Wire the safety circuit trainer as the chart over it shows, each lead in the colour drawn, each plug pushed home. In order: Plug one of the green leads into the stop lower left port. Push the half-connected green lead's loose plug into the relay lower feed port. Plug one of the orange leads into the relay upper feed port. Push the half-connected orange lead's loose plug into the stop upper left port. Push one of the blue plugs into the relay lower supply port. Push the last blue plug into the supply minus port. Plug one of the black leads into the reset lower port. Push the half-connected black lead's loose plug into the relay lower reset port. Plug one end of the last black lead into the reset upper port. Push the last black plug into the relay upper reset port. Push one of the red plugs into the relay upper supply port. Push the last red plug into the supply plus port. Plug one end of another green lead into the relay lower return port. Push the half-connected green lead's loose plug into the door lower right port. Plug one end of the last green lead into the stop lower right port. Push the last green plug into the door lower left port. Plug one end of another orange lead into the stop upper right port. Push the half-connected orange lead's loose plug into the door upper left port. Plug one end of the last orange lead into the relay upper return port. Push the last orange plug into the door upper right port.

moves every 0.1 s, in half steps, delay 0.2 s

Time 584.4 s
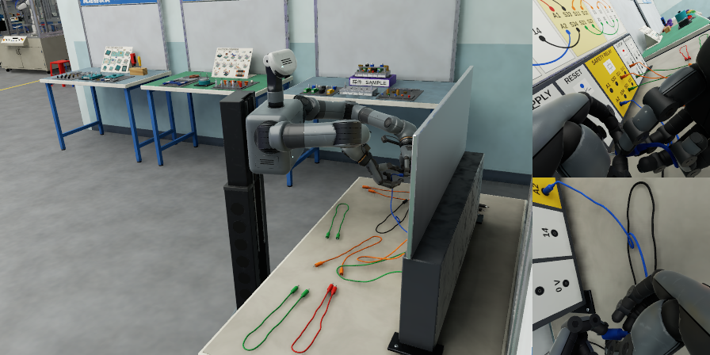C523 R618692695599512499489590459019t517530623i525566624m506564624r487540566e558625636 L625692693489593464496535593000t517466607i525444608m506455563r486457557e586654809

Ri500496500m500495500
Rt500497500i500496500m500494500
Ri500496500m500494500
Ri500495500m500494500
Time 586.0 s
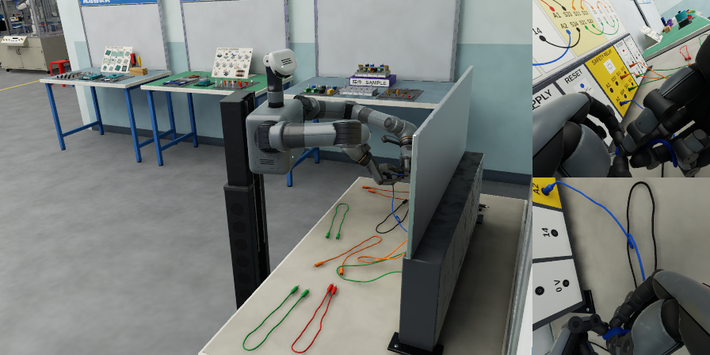C523 R619692695599512499489590459000t517534623i524556625m506546623r487541562e558625636 L625692693489593464495535593000t517467607i525444608m506455563r486457557e586654809

Rt503525490m500490494r500500497
Rm500490494r500501497 Lt501495498i499505497
Rt504529488i498479491m500488493 Lt500499500i500501500
Rt504531487i498478491 Lt500501500i500499500
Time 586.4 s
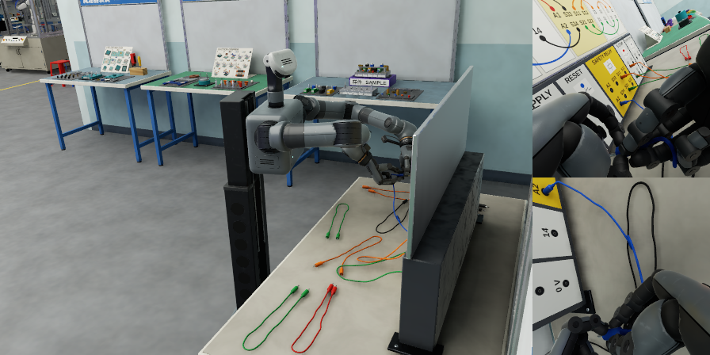C523 R619692695599512499489590459000t516535622i524556626m506545623r487541560e558625636 L625692693489593464495535593000t518467607i525444608m506455563r486457557e586654809

Rr500501499 Lt500501500i500498500
Ri498476491 Lt500501500i500498500
Lt500502500i500497500
Lt501507500i501490500m500501503r500501503
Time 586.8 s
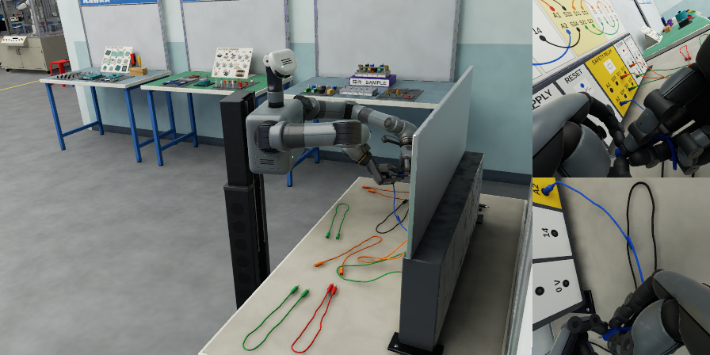C523 R619692695599512499489590459000t517536623i524557627m506543622r487542557e558625636 L625692693489593464495535593003t517469608i525443609m506455563r486457557e586654809

Rt504530486i498475490 Lt500509501i501488500m500500506r500501505
Lt501508501i501493500m500499507r500501505
Lt500501499m500500506r500501505
Lt500497499m500500505r500501505
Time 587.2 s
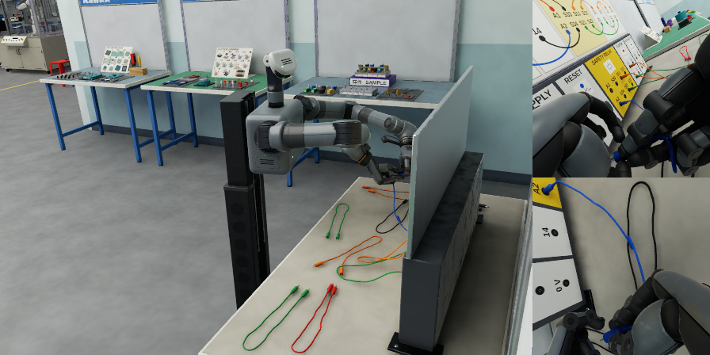C523 R619692695599512499489590459000t516536623i524556626m506542622r486543557e558625636 L625692693489593464496535593014t517476608i526434609m506456566r487458559e586654809

L504496502m500501504r500501504
L512488506
L521476514503498500500t500499500
R500502497 L525472534507496499500m500500501
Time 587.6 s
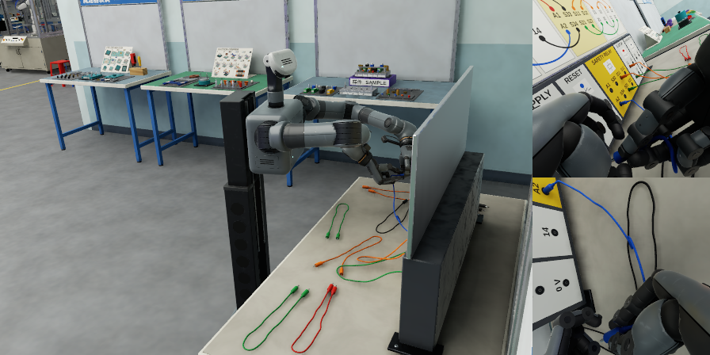C523 R619692695599512499489590459000t516536623i524556626m506542622r486543557e558625636 L625692693489593464496535593016t517477608i526432609m506456573r487459565e586654809

R507506492498502501500 L522472569513492497500
R517514479494508505500 L514478598518490496500
R535532457486516511500 L508482613520488497500
R553546438481522515500 L507482617520488497500e452442561
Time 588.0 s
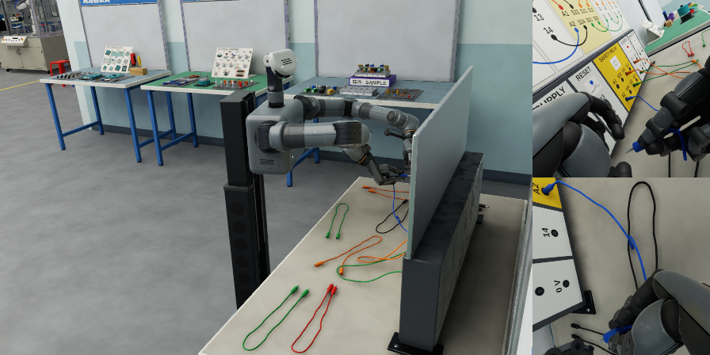C523 R619693694599512498488590459000t516536623i524556626m506542622r486543557e558625635 L630687701491595469493531595014t517475608i526432609m506456575r487459566e585650813

R563556425478526517500 L508484619523488497500e451436554
R563558422478526517500 L507484617523488497500
R561558423478526517500 L505484619523488497500
R552548433481524515500 L504484612522490498500
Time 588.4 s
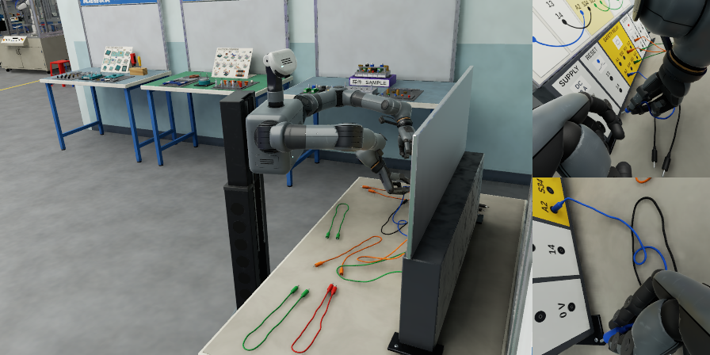C523 R629702682596521482473582451000t516536623i524556626m506542622r486543557e560630639 L632683727497598483485516597014t517475608i526432609m506456575r487459566e574638826

R535532457486516511500 L503488587517492499500
R520518477492508506500 L502492557512494498500
R508508488497504502500 L501494527
R502500496
